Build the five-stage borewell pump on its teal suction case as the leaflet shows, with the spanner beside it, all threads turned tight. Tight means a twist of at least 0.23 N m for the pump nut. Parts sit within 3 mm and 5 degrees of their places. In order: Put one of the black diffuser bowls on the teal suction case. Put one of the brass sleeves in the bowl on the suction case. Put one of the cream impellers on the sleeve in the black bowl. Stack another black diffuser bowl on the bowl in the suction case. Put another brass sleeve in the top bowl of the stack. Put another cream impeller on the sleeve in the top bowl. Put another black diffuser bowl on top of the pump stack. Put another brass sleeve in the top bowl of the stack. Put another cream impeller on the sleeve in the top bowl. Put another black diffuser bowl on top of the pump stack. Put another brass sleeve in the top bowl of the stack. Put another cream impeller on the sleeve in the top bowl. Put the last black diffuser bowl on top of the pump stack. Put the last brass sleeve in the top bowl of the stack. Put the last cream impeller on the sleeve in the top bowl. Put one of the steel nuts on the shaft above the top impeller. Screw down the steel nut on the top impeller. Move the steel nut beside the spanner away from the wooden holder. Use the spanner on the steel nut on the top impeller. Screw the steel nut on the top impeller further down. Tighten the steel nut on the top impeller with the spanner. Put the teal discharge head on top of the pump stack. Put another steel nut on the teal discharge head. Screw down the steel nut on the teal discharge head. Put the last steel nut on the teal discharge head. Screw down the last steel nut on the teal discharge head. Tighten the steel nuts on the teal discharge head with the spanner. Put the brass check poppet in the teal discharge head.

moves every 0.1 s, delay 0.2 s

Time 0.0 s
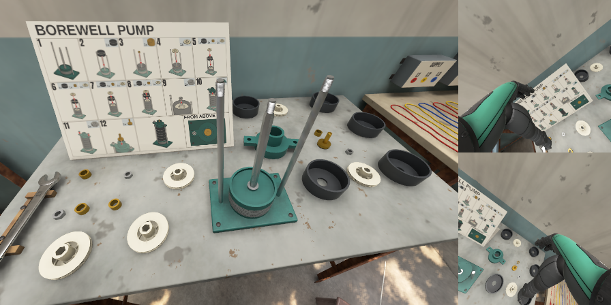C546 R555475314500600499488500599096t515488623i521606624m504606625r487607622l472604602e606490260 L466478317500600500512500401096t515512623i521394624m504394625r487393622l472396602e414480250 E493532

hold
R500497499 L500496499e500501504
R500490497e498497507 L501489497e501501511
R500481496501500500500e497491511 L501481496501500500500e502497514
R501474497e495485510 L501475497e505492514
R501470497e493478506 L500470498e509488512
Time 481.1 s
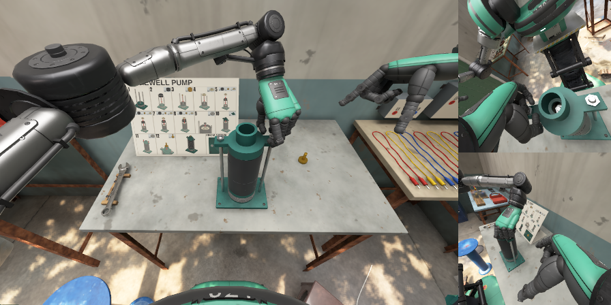C547 R574553326455584469442500582070t515488623i516601625m507544574r490541566l479539560e620563255 L524573327500600501466499594009t517470606i518435608m506457574r490460566l478461560e455529302 E500545

L522500503i500500501
L518500511
L509501514t496498499
L497500512t496498499e506496498
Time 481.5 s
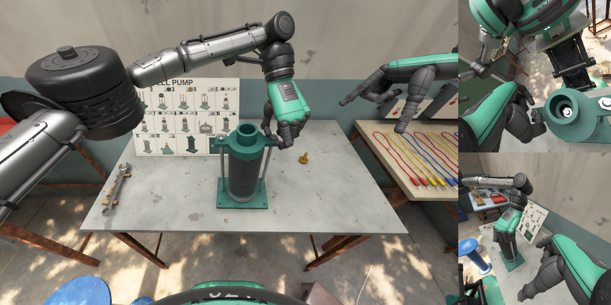C547 R574553326456584469442500582070t515488623i516601625m507544574r490541566l479539560e620563255 L530573327500600500465500594010t520472608i518436608m506457574r490460566l478461560e462530301 E500545

L484500505t499499499
L478499496
L480500489i500503498
L490500486i501504498
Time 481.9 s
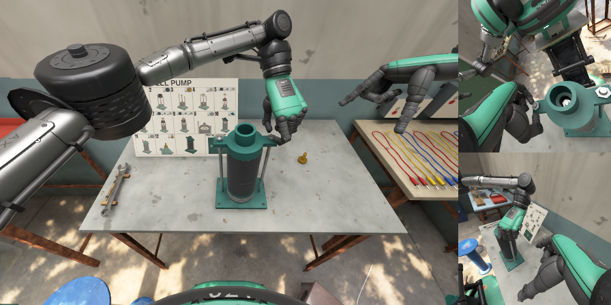C547 R574554326455584469442500582070t515488623i516601625m507544574r490541566l479539560e619563255 L527573330500600500466500594010t517470606i517433609m506457574r490460566l478461560e461529301 E500545

L506501488t500501500i500501499
L519500495
L522500503
L517500511
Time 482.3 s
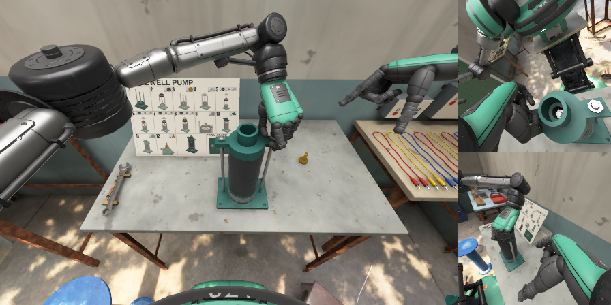C547 R574553326456584469442500582070t515488623i516601625m507544574r490541566l479539560e620563255 L526573325500600500466500594009t517470606i518436607m506457574r490460566l479461560e454530302 E500545

L509500513t496498500
L496500512t496498499
L484500505t499499500e485497503
L478500496
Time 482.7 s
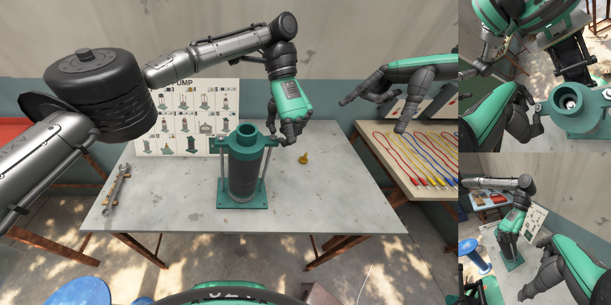C547 R574554326455584469442500582070t515488623i516601625m507544574r490541566l479539560e619563255 L530573329500600500466500594009t518471606i518436607m506457574r490460566l478461560e463530301 E500545

L480500490
L491500487
L506500488i500501500
L519500494
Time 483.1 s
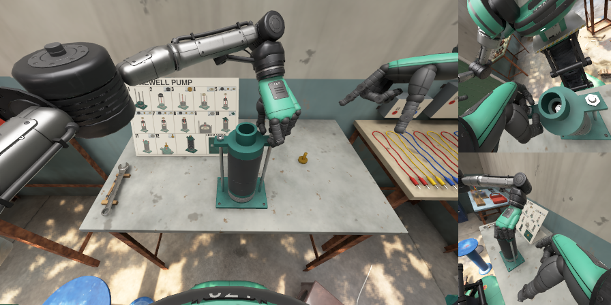C547 R574553326455584469442500582070t515488623i516601625m507544574r490541566l479539560e620563255 L524573327500600501466499594009t517470606i518436608m506457574r490460566l479461560e455529302 E500545

L522500503
L517500511
L509501513t496498499
L496501511t497498499
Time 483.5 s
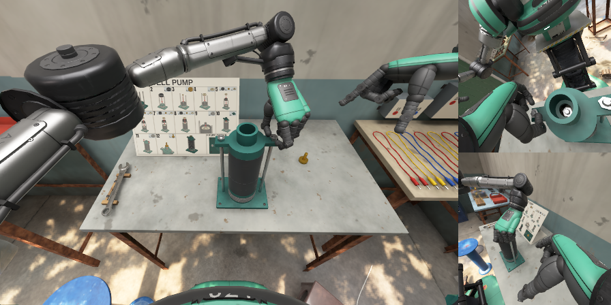C547 R574553326456584469442500582070t515488623i516601625m507544574r490541566l479539560e620563255 L530573327500600500465500594011t520472607i518436608m506457574r490460566l479461560e462530301 E500545

L484500505
L477499496e470497505
L481500490t501500500e471496504
L491500487t501500500
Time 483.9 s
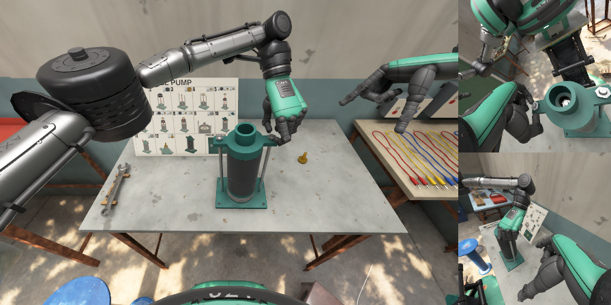C547 R574553326455584469442500582070t515488623i516601625m507544574r490541566l479539560e619563255 L527573329500600500466500594010t517470606i517433609m506457574r490460566l479461560e461530301 E500545

L506500488
L518500494
L522499503
L518499512
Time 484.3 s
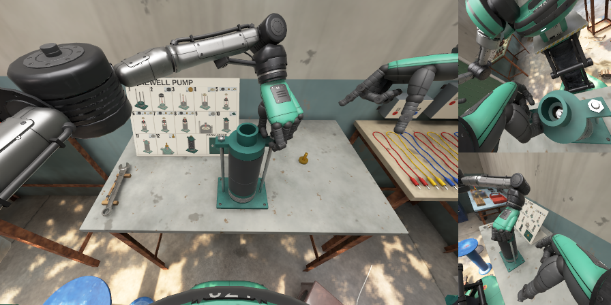C547 R574553326455584469442500582070t515488623i516601625m507544574r490541566l479539560e620563255 L526574325500600500466500594009t518470606i518436608m506457574r490460566l479461560e454529302 E500545

L509500514t496498499
L496501511t496497499
L484500505t498499500
L477499496t499500500
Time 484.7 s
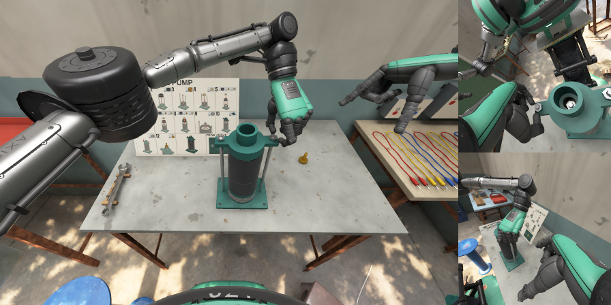C547 R574554326455584469442500582070t515488623i516601625m507544574r490541566l479539560e619563255 L530574329500600500466500594009t518470606i518436608m506457574r490460566l479461560e463530301 E500545

L480500489e470498505
L491500486i501504499e479496502
L506500489i500501500
L519500495
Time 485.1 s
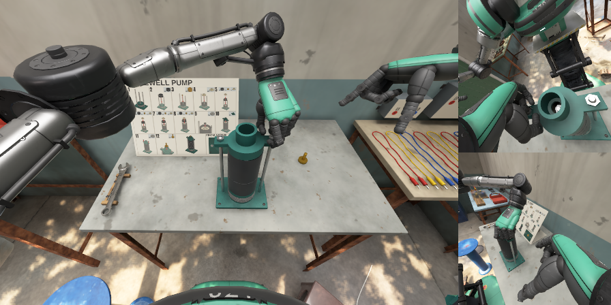C547 R574553326455584469442500582070t515488623i516601625m507544574r490541566l479539560e620563255 L524574326500600500466500594009t517470606i518436608m506457574r490460566l479461560e454529302 E500545

L522500503
L518500511
L509501514t496498500
L496501511t496498499
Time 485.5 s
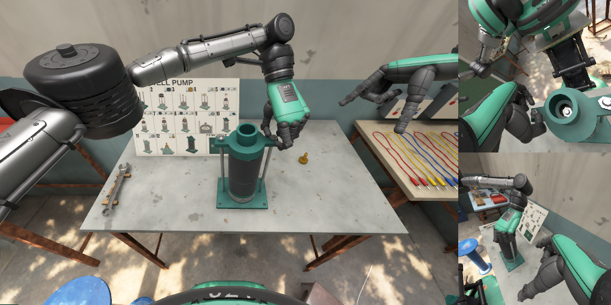C547 R574553326456584469442500582070t515488623i516601625m507544574r490541566l479539560e620563255 L530573327500600500465500594010t520472607i518436608m506457574r490460566l479461560e462529301 E500545

L484499504t499499500
L478499496
L480500490
L491500486
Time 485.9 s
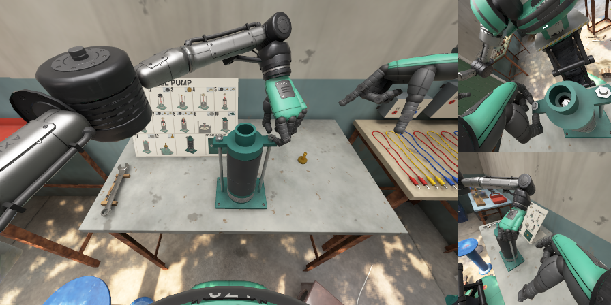C547 R574554326455584469442500582070t515488623i516601625m507544574r490541566l479539560e619563255 L527574329500600500466500594010t517470607i517433609m506457574r490460566l478461560e461530301 E500545

L506500488i500501499e496498500
L518500495e515495498
L522500504e527496496
L518499511e530501495
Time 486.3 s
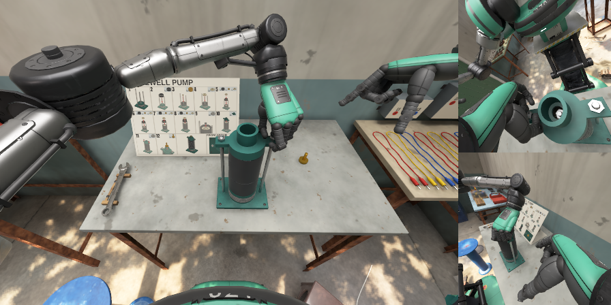C547 R574553326455584469442500582070t515488623i516601625m507544574r490541566l479539560e620563255 L527574325500600500466500594009t518470607i518436608m506457574r490460566l478461560e456529302 E500545

L508500510t496498498e518502497
L494501502t497497498
L487499497t499499499
hold
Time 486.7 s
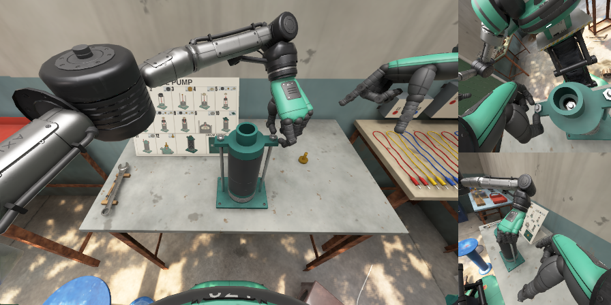C547 R574553325455584469442500582070t515488623i516601625m507544574r490541566l479539560e619563255 L530573328500600500466500594009t517471606i518436608m506457574r490460566l478461560e463529301 E500545

Lt501500500
L500500499
hold
L500500500
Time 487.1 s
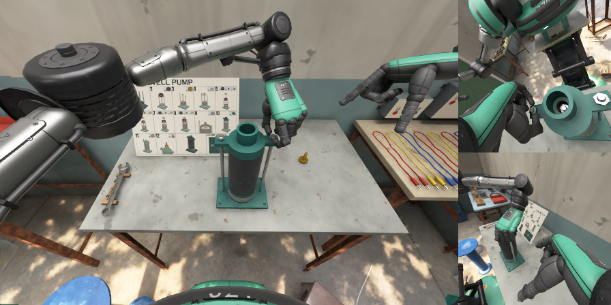C547 R574553325455584469442500582070t515488623i516601625m507544574r490541566l479539560e620563255 L528573327500600500466500594009t517470606i518436608m506457574r490460566l478461560e458529302 E500545

L500500501
L506500503
L513500505
L507500507
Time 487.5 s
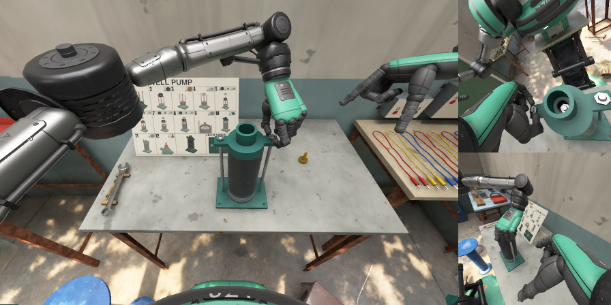C547 R574553325455584469442500582070t515488623i516601625m507544574r490541566l479539560e620563255 L528573328500600500466500594009t518470606i518436608m506457574r490460566l479461560e458529302 E500545

L493500507
L481499501
L478499493
L484500488
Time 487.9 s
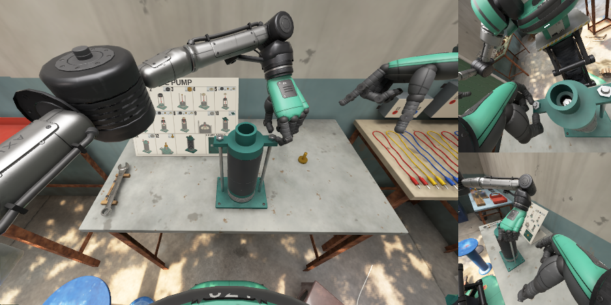C547 R574553326455584469442500582070t515488623i516601625m507544574r490541566l479539560e619563255 L527573330500600500466500594010t518470606i517433608m506457574r490460566l479461560e460530301 E500545

L497500486i501504499e485498501
L512500490i500501500e504498499
L521500497e519499497
L520500507e527499495
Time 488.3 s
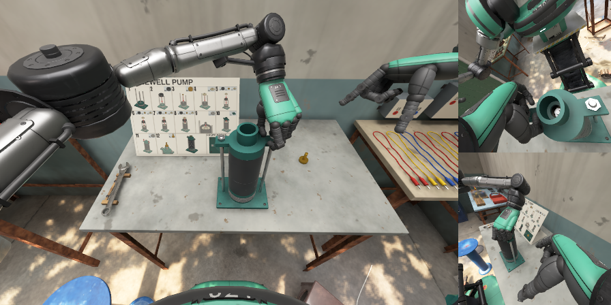C547 R574553325456584469442500582070t515488623i516601625m507544574r490541566l479539560e620563255 L525573325500600500466500594008t518470606i518436607m506457574r490460566l479461560e454530302 E500545

L515500514
L505501513t495499500
L492501509t497499500
L481500501t499500500
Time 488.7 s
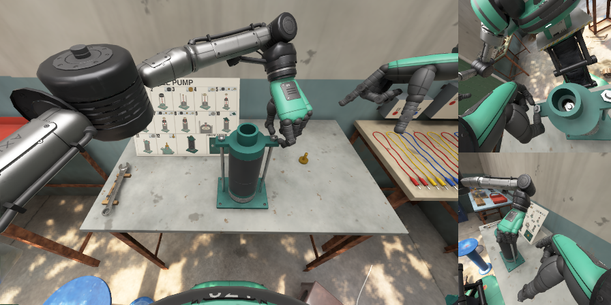C547 R574553326456584469442500582070t515488623i516601625m507544574r490541566l479539560e620563255 L531574329500600500466500594009t519471606i518436608m506457574r490460566l478461560e463529301 E500545

L477499493
L484500488
L496500486
L512500490
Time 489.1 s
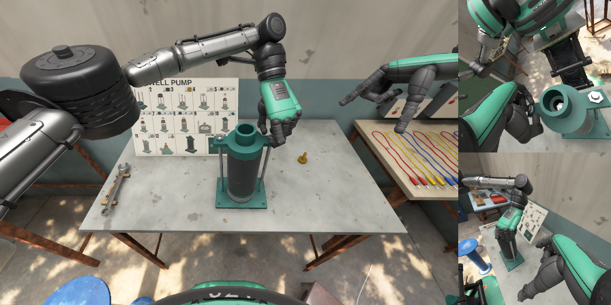C547 R574553326455584469442500582070t515488623i516601625m507544574r490541566l479539560e619563255 L524574328500600501466499594010t517470606i517435608m506457574r490460566l479461560e457530302 E500545

L521499498
L521500507
L515500513
L504500513
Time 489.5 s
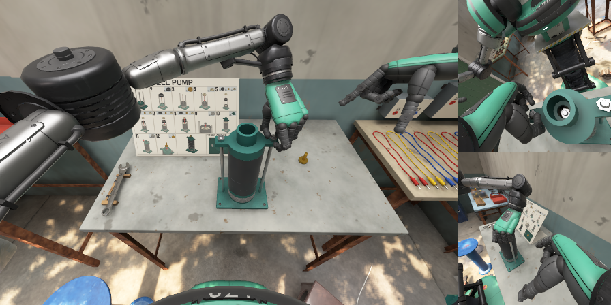C547 R574553326455584469442500582070t515488623i516601625m507544574r490541566l479539560e620563255 L528574326499600500465500594011t522472607i518436608m506457574r490460566l479461560e457530302 E500545

L491500510t497498499e498495500
L481500501t499499500e478496504
L477499493t501500500
L484500488t501500500
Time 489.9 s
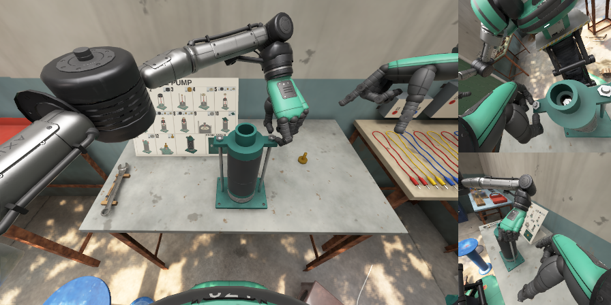C547 R574553326455584469442500582070t515488623i516601625m507544574r490541566l479539560e619563255 L528574330500600500466500594010t517470606i517433609m506457574r490460566l479461560e462530301 E500545

L496500486
L512500490
L521500498
L521500507
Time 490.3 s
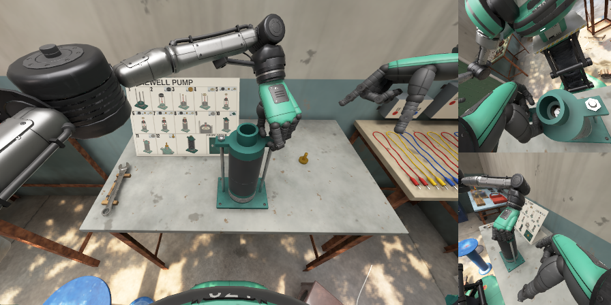C547 R574553326456584469442500582070t515488623i516601625m507544574r490541566l479539560e620563255 L526574325500600500466500594009t518470606i518436608m506457574r490460566l479461560e455530302 E500545

L515500513
L504500513
L491500510t498498499
L480500501
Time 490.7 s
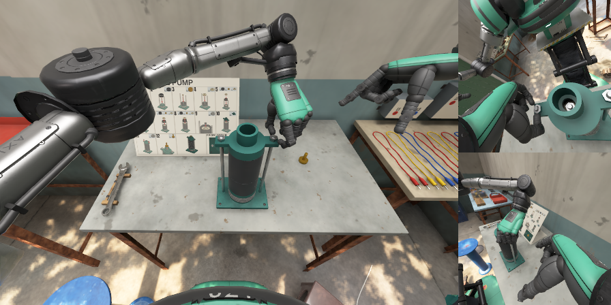C547 R574553326455584469442500582070t515488623i516601625m507544574r490541566l479539560e620563255 L531574328500600500466500594010t518471607i518436608m506457574r490460566l479461560e463530301 E500545

L477500492e467497505
L484500488t501500500
L497500487
L512500491
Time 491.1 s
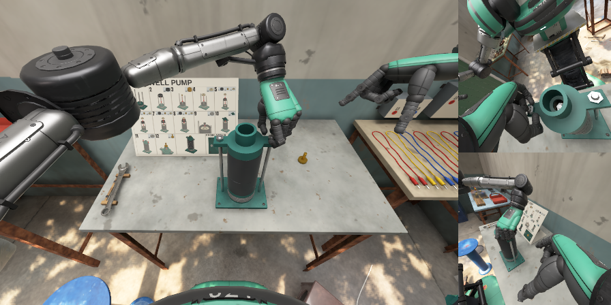C547 R574553326455584469442500582070t515488623i516601625m507544574r490541566l479539560e619563255 L524574328500600501466499594009t517470606i517435608m506457574r490460566l479461560e456530302 E500545

L521499498
L520499506
L515500513t496500500
L504500513t495497499
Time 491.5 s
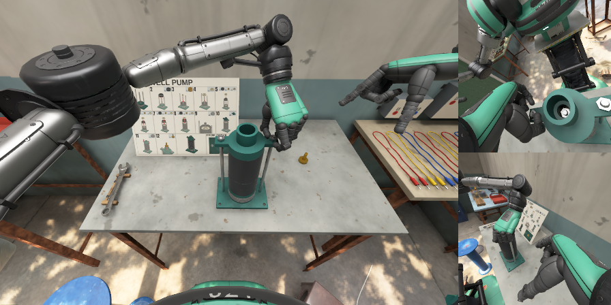C547 R574553326455584469442500582070t515488623i516601625m507544574r490541566l479539560e620563255 L528574326499600500466500594011t523472607i518436608m506457574r490460566l479461560e457530302 E500545

L491500509t497498499
L481499501t500499500
L478500493e470496505
L484500488e474498504
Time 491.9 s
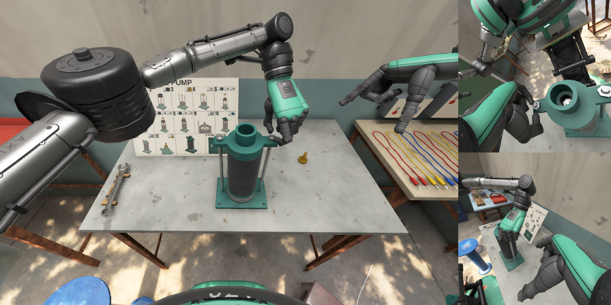C547 R574553326455584469442500582070t515488623i516601625m507544574r490541566l479539560e619563255 L528574330500600500466500594010t517470606i517434608m506457574r490460566l479461560e462530301 E500545

L496500486e485500502
L511501490e504502500
L521499498e520498497
L521499507
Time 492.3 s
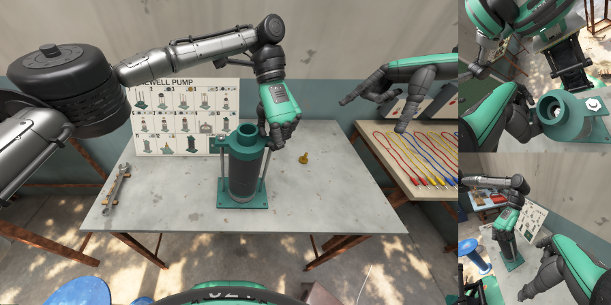C547 R574553325455584469442500582070t515488623i516601625m507544574r490541566l479539560e620563255 L525574325500600500466500594009t517470606i518436608m506457574r490460566l479461560e454529302 E500545

L515499513
L503500507
L491499499t497499499i500499500
L489493496t499501500
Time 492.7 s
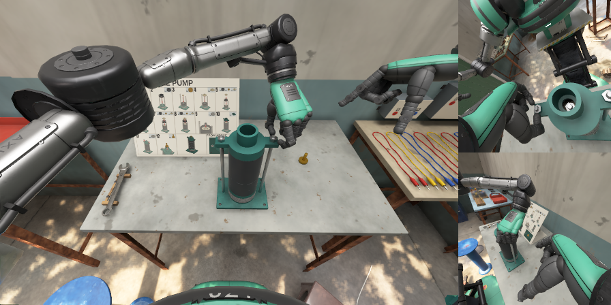C547 R574554326455584469442500582070t515488623i516601625m507544574r490541566l479539560e619563255 L531574328500600500466500594009t518470607i518436608m506457574r490460566l479461560e463530301 E500545

L496487497t500501500
L504487496
L509491496
L508495497
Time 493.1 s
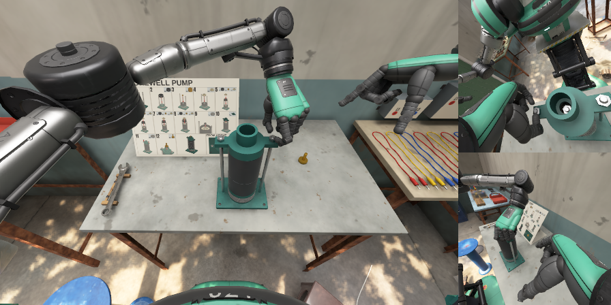C547 R574553326455584469442500582070t515488623i516601625m507544574r490541566l479539560e620563255 L529571327500600500466500594010t517471606i518435608m506457574r490460566l479461560e459529302 E500545

L505496498
hold
L500499499
hold
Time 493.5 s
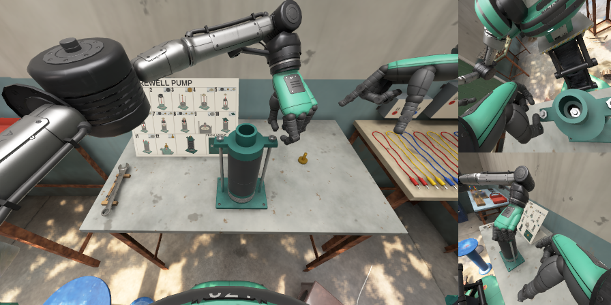C547 R574554326455584469442500582070t515488623i516601625m507544574r490541566l479539560e619563255 L531569326500600500466500594010t517471606i518435608m506457574r490460566l479461560e461528301 E500545

hold
hold
L500499500
hold
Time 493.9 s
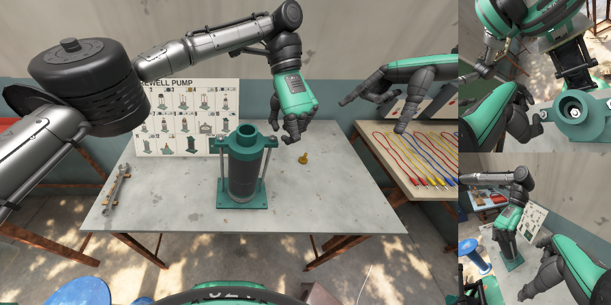C547 R574554326455584469442500582070t515488623i516601625m507544574r490541566l479539560e619563255 L531569326500600500466500594010t517471606i518435608m506457574r490460566l479461560e461528301 E500545

hold
hold
L500500500
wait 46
L494505502
L490510504
L491513504
